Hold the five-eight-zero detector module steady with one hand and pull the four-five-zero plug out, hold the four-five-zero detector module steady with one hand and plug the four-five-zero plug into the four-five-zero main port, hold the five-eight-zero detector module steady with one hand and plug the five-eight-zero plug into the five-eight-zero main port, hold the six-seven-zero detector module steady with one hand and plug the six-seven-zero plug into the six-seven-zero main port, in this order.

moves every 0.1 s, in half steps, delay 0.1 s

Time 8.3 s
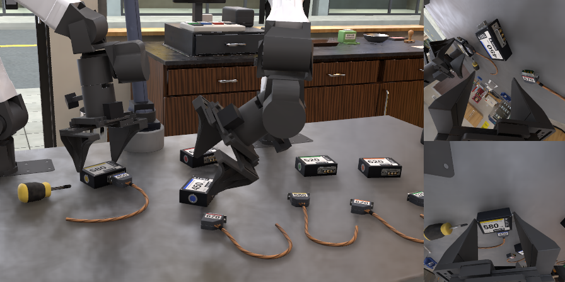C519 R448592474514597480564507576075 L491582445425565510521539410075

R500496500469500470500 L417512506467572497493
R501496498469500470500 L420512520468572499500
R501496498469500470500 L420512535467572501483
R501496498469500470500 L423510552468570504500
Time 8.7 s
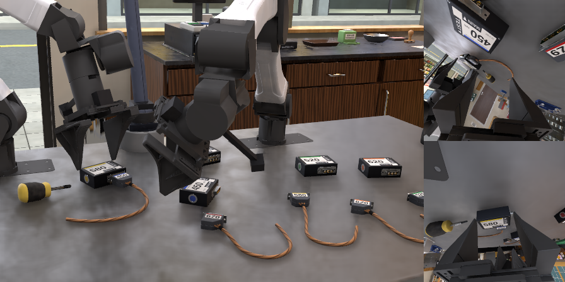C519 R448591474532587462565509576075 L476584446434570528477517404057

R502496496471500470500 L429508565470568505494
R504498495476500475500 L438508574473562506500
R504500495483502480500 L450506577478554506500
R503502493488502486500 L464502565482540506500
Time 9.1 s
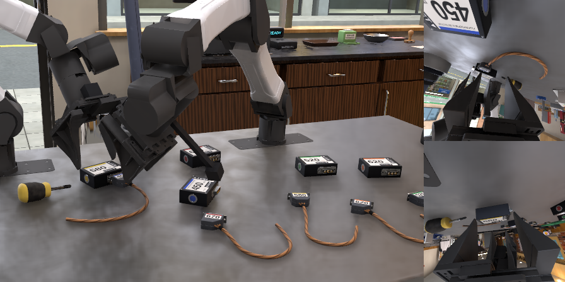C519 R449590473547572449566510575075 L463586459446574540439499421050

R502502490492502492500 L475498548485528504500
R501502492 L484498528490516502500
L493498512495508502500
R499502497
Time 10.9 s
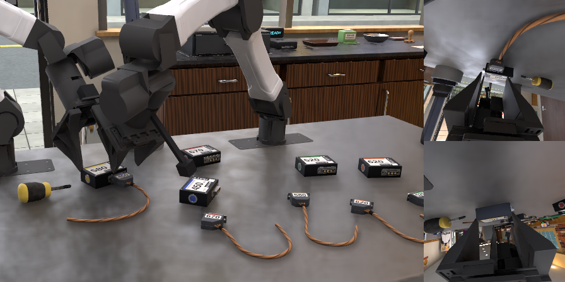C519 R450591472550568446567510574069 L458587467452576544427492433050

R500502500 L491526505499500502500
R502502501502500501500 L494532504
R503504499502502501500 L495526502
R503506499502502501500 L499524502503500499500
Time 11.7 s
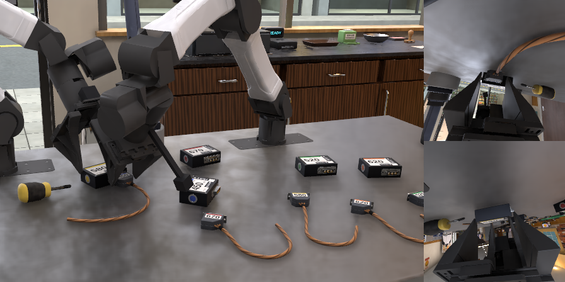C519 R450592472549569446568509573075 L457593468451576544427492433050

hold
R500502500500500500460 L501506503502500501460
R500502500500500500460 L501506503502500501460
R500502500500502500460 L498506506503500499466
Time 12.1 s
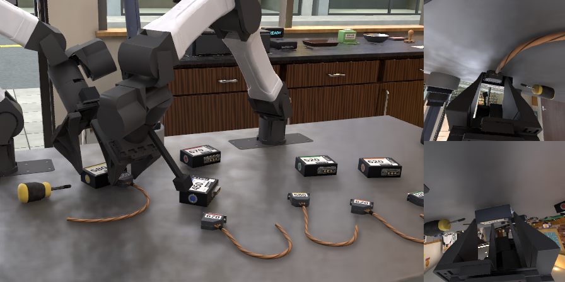C519 R450592472548569446568510573070 L457594468451576544427492432030

R500502500500500500490
R500504500500500500490 L498504499500500500500
R500502500500500500490 L498504499
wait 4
R514498502500504500500 L513498499500502500500
R530494502501508498500 L529494497500504500500
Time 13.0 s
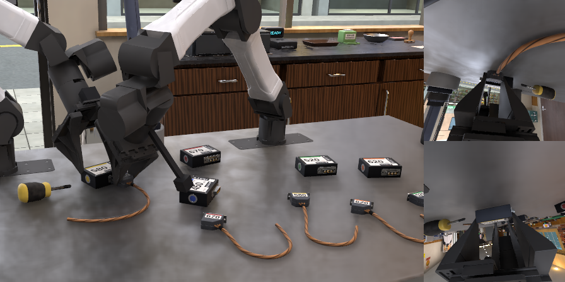C519 R451592472548569445569510572070 L458594468451576544427492433030

R540494504502508496500 L535496500498508499500
R535500504501508498500 L535496500498508499500
R516508504503504503500 L524496499
R491520507505500513500 L518496494
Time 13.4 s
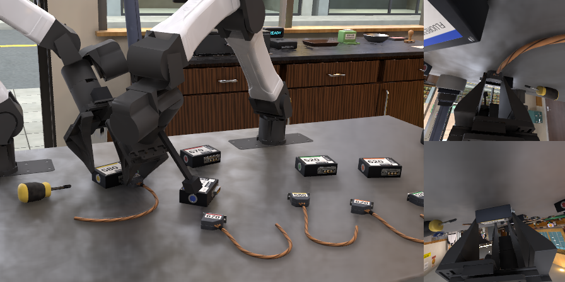C519 R456592472545569443572510569070 L463594468454576546424492436030

R458540517512494527500 L524496473490498493500
R434558528520488539500 L543494451479494487500
R416570538525486548500 L562492426471490481500
R405578551532484553500 L578490405464488476500
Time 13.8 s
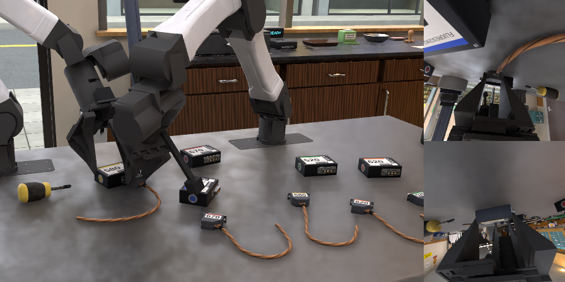C519 R456592472544569443571511569070 L464594467454577545424492436030

R394582559538482558500 L592488387457486473500
R386586564541482561500 L604484373452484469500
R383588570543480562500 L605484371452482471500
R389584566542482559500 L566488417
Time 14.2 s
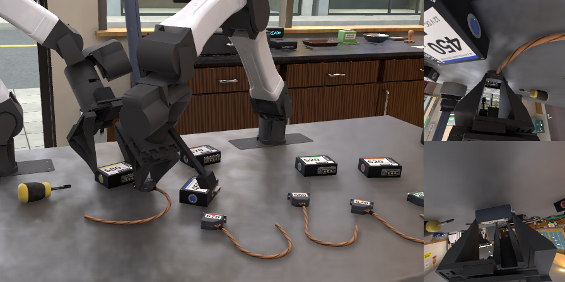C519 R455592473543570444570513570070 L476593454461587529427489433030

R421566542530490543500 L490498504498502499500
R452546521515496526500 L444506559521512513500
R457542514514498523500 L450506557521510513500
hold
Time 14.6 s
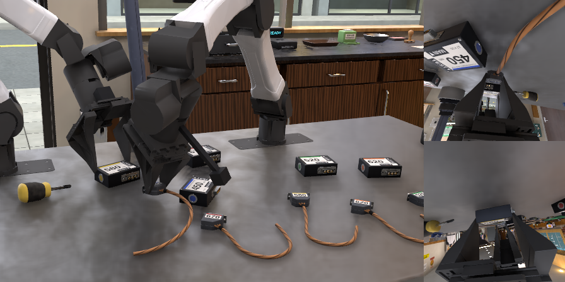C519 R456592473545570444570511570070 L471593458458584534425489435030

R451544514512496527500
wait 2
R473526506506498516500
R491510501502500505510
R494506499500500504500
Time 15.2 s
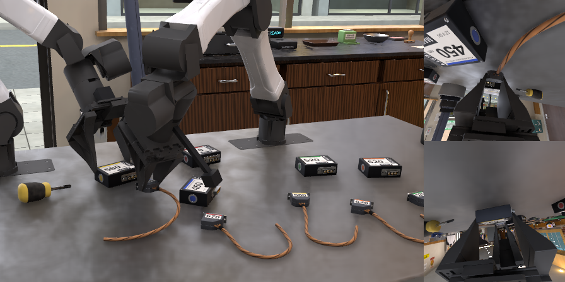C519 R456592473546569444571510570070 L470592459458584535425489435030

hold
hold
R494504499 L500502504
R497494503502500501500 L499490502502500501500
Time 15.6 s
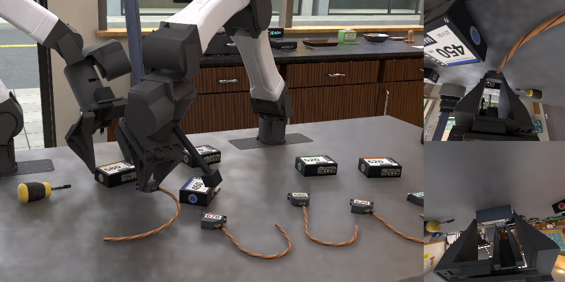C519 R456592473545569444570510570075 L470592459458584535425489435030

R503482508503498499500 L498476499
R502470510 L496462498499498502500
R505466509504498500500 L507452494499496502500
R514468502507494505500 L524442495501492503500
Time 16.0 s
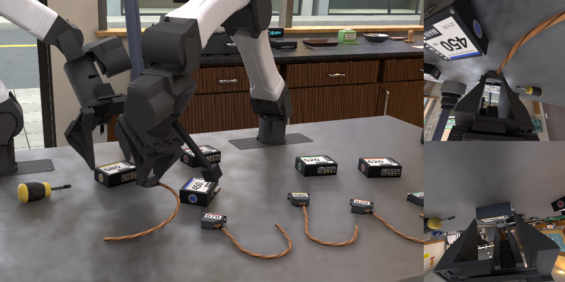C519 R456588474545570445570510571075 L470588458457584534426489434030

R532474492508490512500 L546434489502482505500
R559482475511480515500 L581446482503470508500
R584492460515470515500 L609468479507460509500
R610498445514458508500 L631502484509454508500
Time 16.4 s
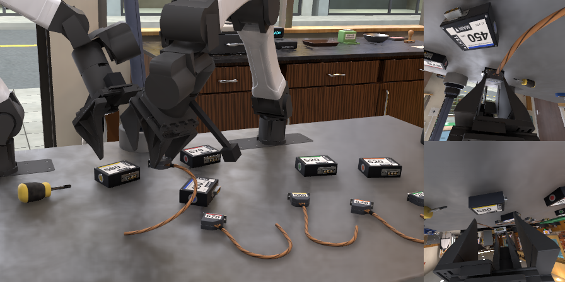C519 R463585472543577454563511577075 L481579456451582530435489424030

R624500438509450499500 L630528490509452508500
R621502434501450492500 L614546498509458510500
R606502441497456488500 L588552503507466509500
R576502454494466489500 L559548505504476506500
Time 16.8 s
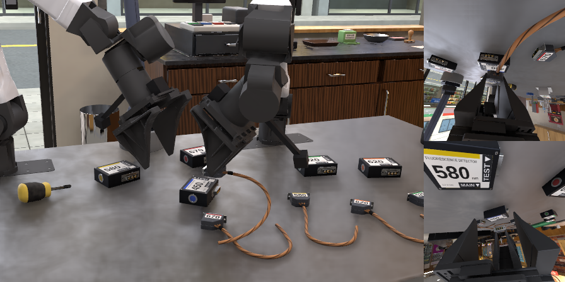C519 R484585461554580473537506593075 L505586454439577519460491409030

R547502470493478491500 L532538507503486503500
R524500484 L514520504
R514498493
hold
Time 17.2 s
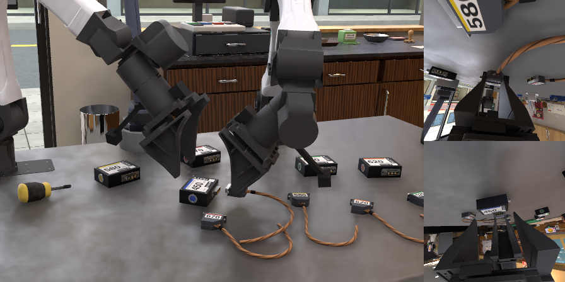C519 R492586456561576478526508596075 L511592454437576515468492406030

hold
hold
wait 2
R506512496512500498500
R509526493521500496500
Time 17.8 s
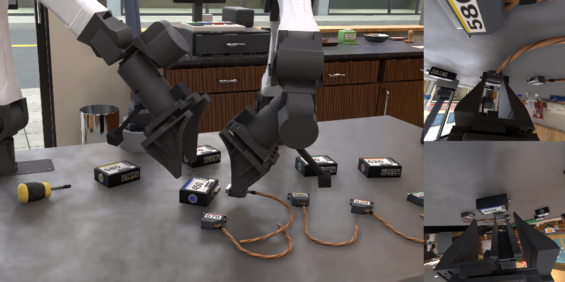C519 R492586456561577479526506596075 L511592455437576515468492406030

R509532493519502495500
R507528499512502497500
R504522506504500500500
R503516508499498502500
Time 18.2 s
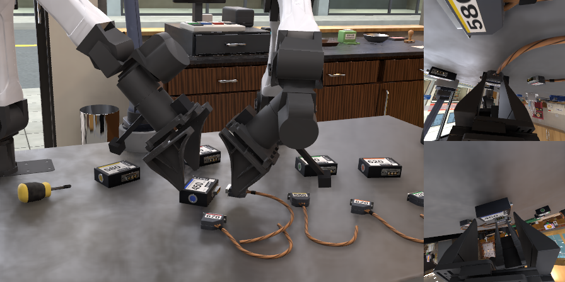C519 R494591456562577486526496596075 L511592455437576515468493406030

R500512504492498503500
R498512504485498504500
R497514503484498506500
R497514501487500505500
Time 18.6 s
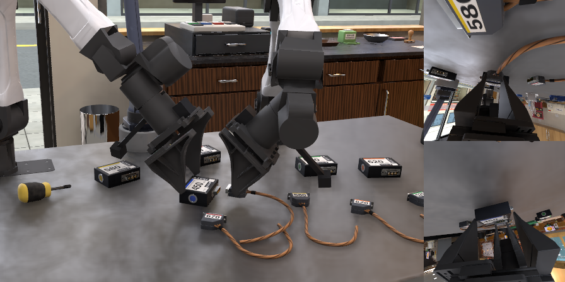C519 R494593456561577481525504597075 L511592455437576515468492406030

R498510499492500503500
hold
R500502500
R500502500500500500460
R500502500500500500460
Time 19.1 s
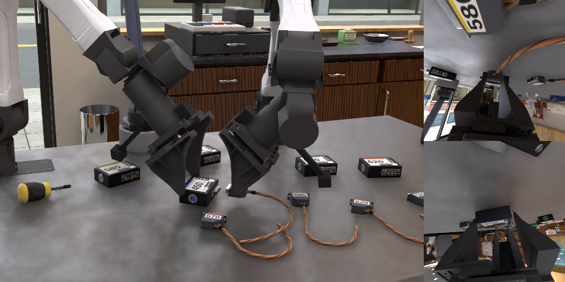C519 R494594456560577478526507596075 L511592455437576515468492406030

R501504503499498502460
R499504502499498502490
R500504500500500500490
R500504500500500500490
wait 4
R478522506502498512500 L490498502
R459540511505498519500 L482498506499500502500
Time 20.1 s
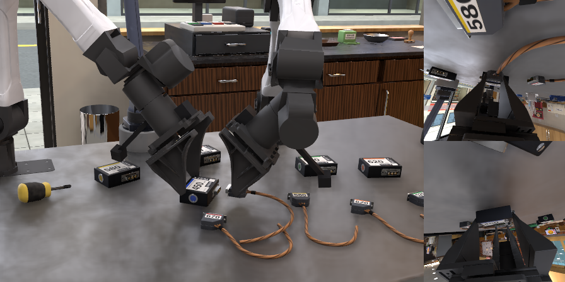C519 R494594456560577478525508596070 L510592455437576516468493406030

R447548512506500527500 L481500505
R440556518507498529500 L480498507
R437556515506500531500 L480496507
L482496507500500504500
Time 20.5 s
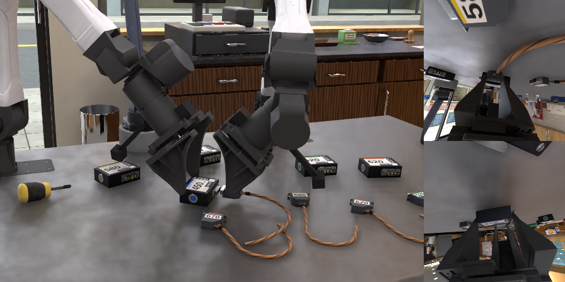C519 R493594456560577478525508596070 L507593456437576516468493406030

L488496508
L494496508
L495498513501502503500
L494500515
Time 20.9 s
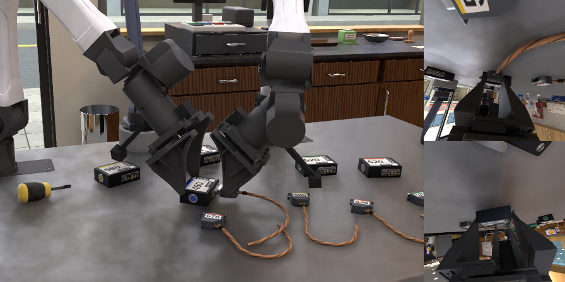C519 R493594456560577478525508596070 L507593456437576515467492406030

L493502506
L492502499
L490500493
L489498491500500504500
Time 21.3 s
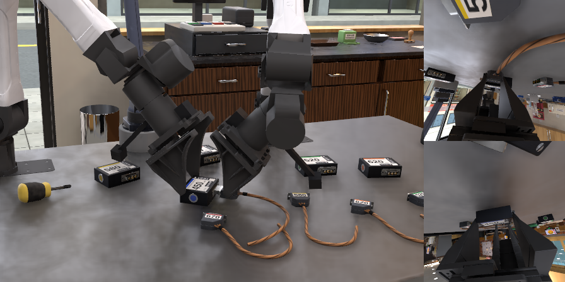C519 R493594456560577478525508596070 L507594457437576516467493406030

L489498495
L492498503
L492500508
L493500512502502505500
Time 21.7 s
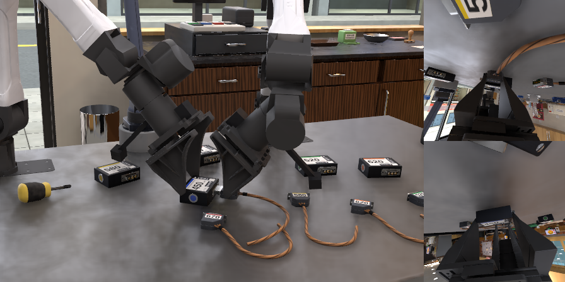C519 R493594456560577478525508596070 L507594456437576515467492406030

L489498511
L484496506
L485494504506500507500
hold
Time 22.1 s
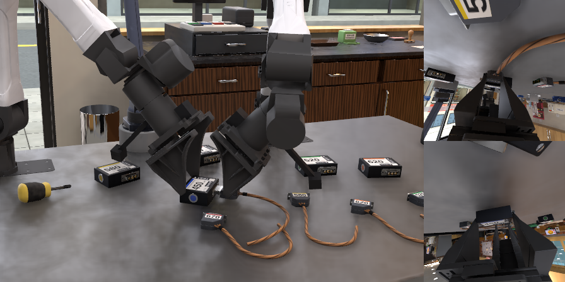C519 R493594456560577478525508596070 L507594457437576516467492406030

hold
R459542509505500519500 L474490511502502510500
R481528503502500510500 L463484515505502513500
R503514499500500500500 L448482526509504519500
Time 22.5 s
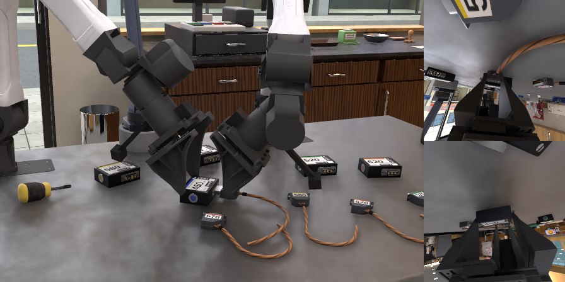C519 R494594456560577478525508596070 L506594457437576516468493406030

R525500493498502490500 L434478537515506526500
R545484487493502482500 L418474550519506532500
R561468478490502472500 L402468561526508537500
R576454474490502463500 L393466572530508541500
R587444474488502458500 L386462578533510545500
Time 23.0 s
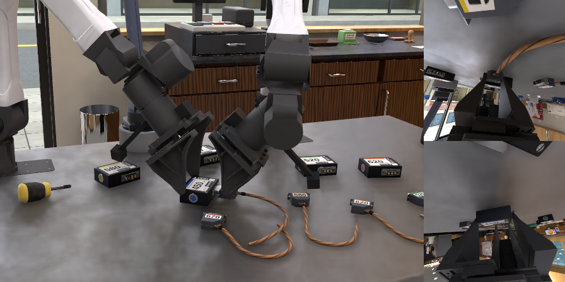C519 R494593456560577478526508596070 L505594457436575516468493405030

R587444474
R579452473488502462500 L397464574530510541500
R552474481492502477500 L424474555523506532500
R519500495497500492500 L450482535514504519500
R481526503501500509500 L481490514504502506500
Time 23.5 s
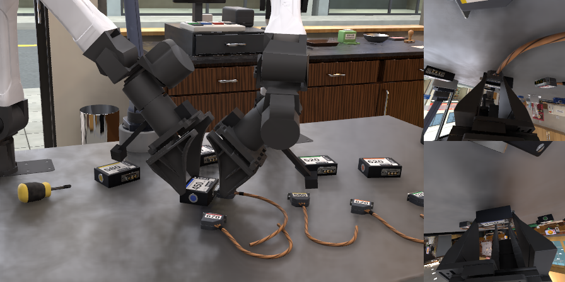C519 R494594456560577478526507596070 L504594457436576516468493406030

R447546512504498526500 L509498495496498494500
R437552515507500529500 L519498486495496491500
R440548514 L520498484494496493500
R467528510504500517500 L506494492496498498500
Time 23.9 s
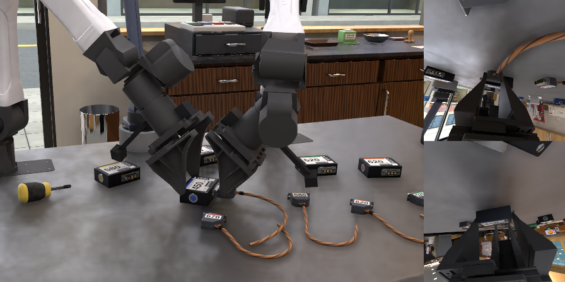C519 R494594456560577478525508596070 L506594457438577516468494406030

R494508504501500503500 L495492496499498502500
R498504499500500500500 L495492496
R499504502 L498492495497498501500
hold
R498504499
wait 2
R499504502500500500510 L497492497499498502515
hold
L495492496497500501500
hold
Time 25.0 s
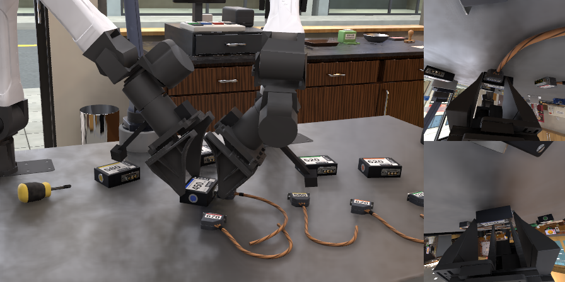C519 R494594456560577478525508596075 L505594457438577516468493406045

R498498499 L502490496
R501486498 L509482495
R497474501499500497500 L509472495498498499500
R495460502499502497500 L513462495499496497500
R479456508500508500500 L517458496501490494500
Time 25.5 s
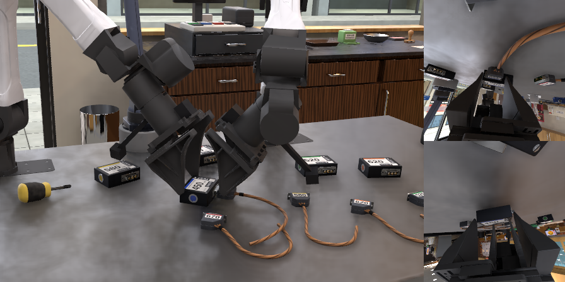C519 R493592456560577478525508596075 L507591457438577515469493405045

R455460520501516503500 L523460497505480489500
R426464536500526504500 L529470497508466482503
R398468546498536504500 L538482497512450477500
R376474545493544501500 L544492495512438472500
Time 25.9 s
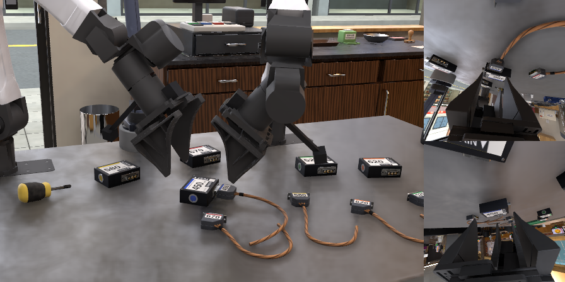C519 R483584461556578471537508593075 L511585456443582509483500401048

R365482536489548495500 L546500494511432474500
R372488524487546490500 L546502494510426476500
R388490513485538485500 L545502495509424480500
R419494502487528486500 L543502496505424483500
